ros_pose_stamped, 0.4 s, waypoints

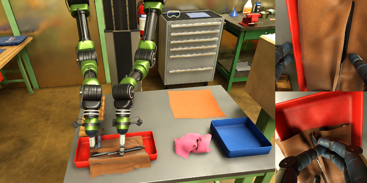R 750 -60 893, 9 0 -100, -100 -1 -9, 0, tips 0 0 141, 12 3 144, -12 3 144. L 710 47 877, -1 -12 -99, 99 10 -2, 104, tips 0 61 145, 12 -60 146, -12 -60 146. Base. Camera 1353 162 1560, -84 -4 -54, -3 100 -4
right_pose: {position: {x: 0.7502, y: -0.0598, z: 0.8933}, orientation: {x: -0.711, y: 0.701, z: -0.032, w: 0.032}}
right_gripper: {position: 0.0000}
right_thumb: {thumb_x: 0.0000, thumb_y: 0.0001, thumb_z: 0.1406}
right_index: {index_x: 0.0115, index_y: 0.0033, index_z: 0.1441}
right_middle: {middle_x: -0.0115, middle_y: 0.0033, middle_z: 0.1443}
left_pose: {position: {x: 0.7104, y: 0.0467, z: 0.8765}, orientation: {x: 0.669, y: 0.741, z: -0.048, w: 0.036}}
left_gripper: {position: 0.1040}
left_thumb: {thumb_x: 0.0000, thumb_y: 0.0611, thumb_z: 0.1454}
left_index: {index_x: 0.0115, index_y: -0.0600, index_z: 0.1464}
left_middle: {middle_x: -0.0115, middle_y: -0.0600, middle_z: 0.1463}
base: {forward: 0.0000, left: 0.0000, turn_left: 0.000}

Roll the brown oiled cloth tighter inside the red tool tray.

right_pose: {position: {x: 0.7502, y: -0.0596, z: 0.8933}, orientation: {x: -0.711, y: 0.701, z: -0.032, w: 0.032}}
right_thumb: {thumb_x: 0.0000, thumb_y: 0.0121, thumb_z: 0.1336}
right_index: {index_x: 0.0115, index_y: -0.0082, index_z: 0.1380}
right_middle: {middle_x: -0.0115, middle_y: -0.0086, middle_z: 0.1383}
left_pose: {position: {x: 0.7109, y: 0.0475, z: 0.8976}, orientation: {x: 0.669, y: 0.741, z: -0.042, w: 0.036}}
left_gripper: {position: 0.1031}
left_thumb: {thumb_x: 0.0000, thumb_y: 0.0610, thumb_z: 0.1454}
left_index: {index_x: 0.0115, index_y: -0.0593, index_z: 0.1464}
left_middle: {middle_x: -0.0115, middle_y: -0.0597, middle_z: 0.1464}
base: {forward: 0.0000, left: -0.0002, turn_left: 0.000}
